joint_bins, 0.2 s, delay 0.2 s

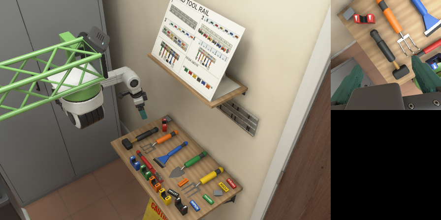R joints -93 66 95 100 -69 -78 16, 714 238 227, 19 -9 -98, -42 -91 0, 94. Torso joints 594. Base. Camera 79 -845 1375, 43 60 -68, 81 -59 0

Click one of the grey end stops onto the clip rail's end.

128 128 128 128 128 128 128 255 128 144 127 125
